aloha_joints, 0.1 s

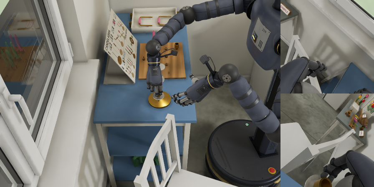R joints 76 16 -80 63 98 -60 -42, 616 18 188, 1 -1 -100, 15 99 -1, 25, tips 15 24 124, 24 65 126, 6 63 127, -10 40 66, -21 39 60. L joints 44 47 -14 118 63 -90 102, 551 218 394, 25 -80 -55, -75 -52 42, 96, tips 15 12 123, 21 -106 124, 4 -106 125, -13 -107 122, -28 -104 102. Torso joints 769. Base. Camera 843 1122 1332, -9 -69 -72, -98 18 -6
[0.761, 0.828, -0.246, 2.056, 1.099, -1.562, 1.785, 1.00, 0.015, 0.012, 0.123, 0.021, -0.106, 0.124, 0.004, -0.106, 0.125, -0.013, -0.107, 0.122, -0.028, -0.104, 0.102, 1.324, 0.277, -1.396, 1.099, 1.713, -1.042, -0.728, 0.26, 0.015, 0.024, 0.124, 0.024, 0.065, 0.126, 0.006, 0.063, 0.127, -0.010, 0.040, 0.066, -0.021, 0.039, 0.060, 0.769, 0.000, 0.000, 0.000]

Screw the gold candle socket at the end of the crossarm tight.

[0.761, 0.828, -0.246, 2.056, 1.100, -1.563, 1.785, 1.00, 0.015, 0.012, 0.123, 0.021, -0.106, 0.124, 0.004, -0.106, 0.125, -0.013, -0.107, 0.122, -0.028, -0.104, 0.102, 1.365, 0.347, -1.505, 1.291, 1.474, -0.878, -0.160, 0.09, 0.016, 0.037, 0.121, 0.023, 0.058, 0.124, 0.006, 0.057, 0.123, -0.010, 0.040, 0.063, -0.021, 0.039, 0.057, 0.769, 0.000, 0.000, 0.000]
